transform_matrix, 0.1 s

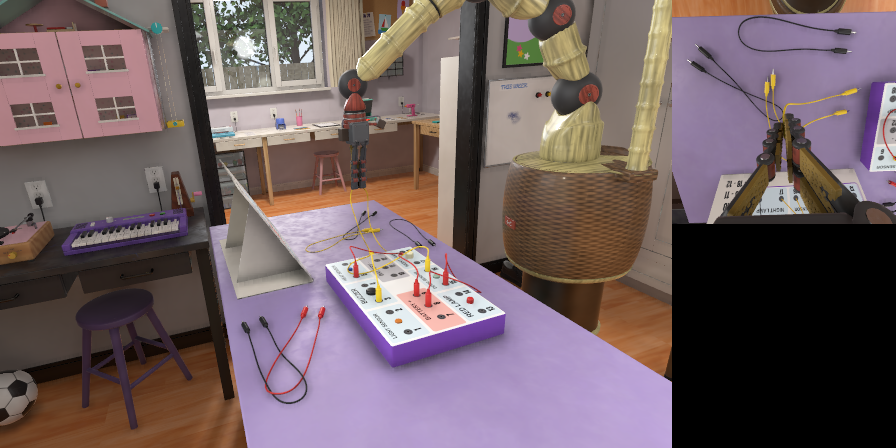R 673 -33 181, 0 1 -100, -24 97 1, 2. Base. Camera 847 1167 490, -8 -94 -34, -99 11 -6
matrix: -0.970 -0.243 0.003 0.673 -0.243 0.970 0.008 -0.033 -0.005 0.007 -1.000 0.181; gripper: 0.002
base: 0.000 0.000 0.000

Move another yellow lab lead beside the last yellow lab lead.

matrix: -0.970 -0.243 0.010 0.682 -0.243 0.970 0.000 -0.071 -0.010 -0.002 -1.000 0.134; gripper: 0.000
